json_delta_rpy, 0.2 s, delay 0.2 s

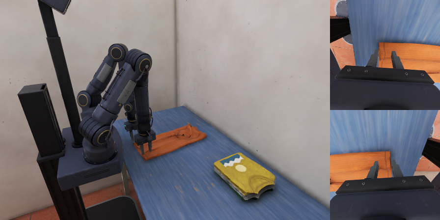R 304 -88 57, 2 6 -100, -99 -10 -2, 36. L 287 76 56, 2 -6 -100, 100 10 2, 36. Base. Camera 61 -980 731, 35 84 -42, 92 -40 -4

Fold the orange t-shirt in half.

{"right": {"position": {"x": -1.8, "y": -0.6, "z": -14.3}, "rotation": {"roll": -0.5, "pitch": -0.7, "yaw": 0.0}}, "left": {"position": {"x": -2.3, "y": -1.0, "z": -14.0}, "rotation": {"roll": 0.4, "pitch": -0.2, "yaw": 0.0}}}
